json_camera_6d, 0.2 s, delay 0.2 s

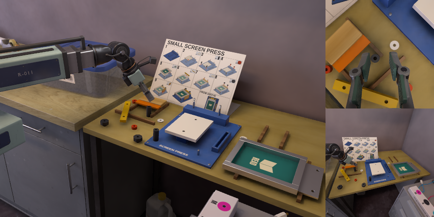R -58 -54 1299, 48 69 54, 31 44 -84, 34. Base. Camera 644, 4 -89 -45
{"arm": {"position": [-0.058, -0.054, 1.299], "rotation": [0.821, -0.570, 0.010, 0.314, 0.438, -0.842], "gripper": 0.034}, "base": [0.000, 0.000, 0.000]}

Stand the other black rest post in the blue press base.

{"arm": {"position": [-0.061, -0.047, 1.317], "rotation": [0.826, -0.563, 0.040, 0.339, 0.439, -0.832], "gripper": 0.034}, "base": [0.000, 0.000, 0.000]}
